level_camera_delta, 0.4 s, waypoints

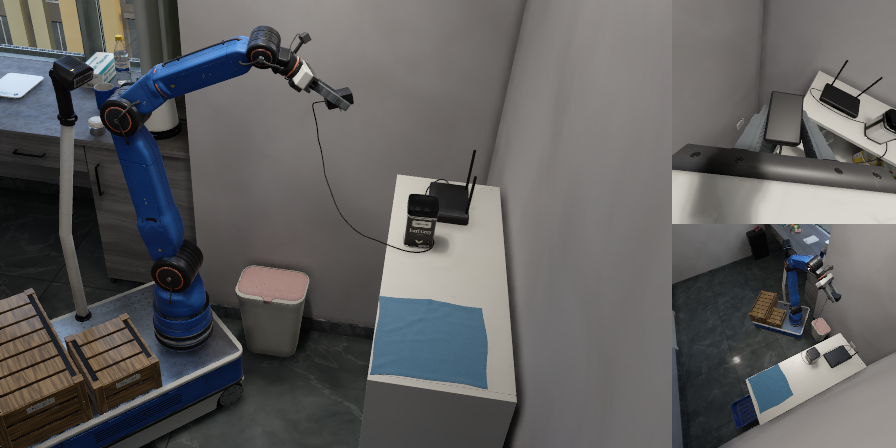R 66 868 1777, 80 59 13, 22 -9 -97, 49. Camera 2121, 3 59 81, 100 -6 0

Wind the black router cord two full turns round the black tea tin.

R504489627501472501490
